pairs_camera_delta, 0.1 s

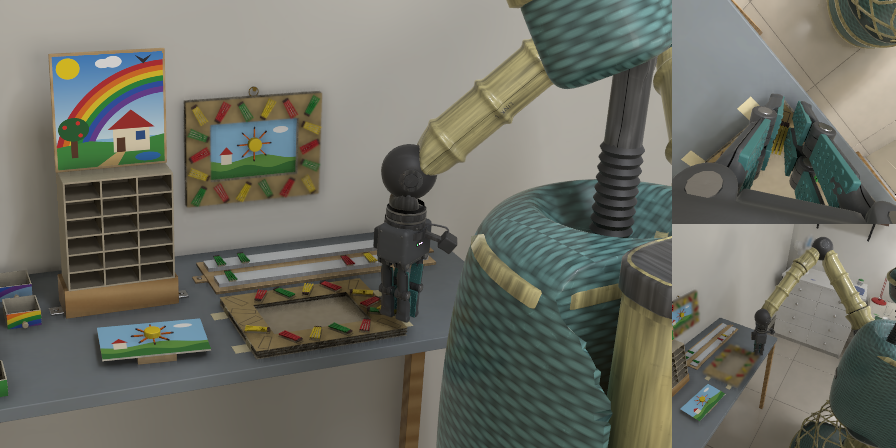R 104 133 1824, -4 93 37, -58 28 -76, 13. Base. Camera 1641, 4 -93 -38

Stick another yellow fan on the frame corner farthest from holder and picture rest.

position x=+0 y=+11 z=+2 rotation rx=-0.1 ry=+2.2 rz=+0.9 grip=-5
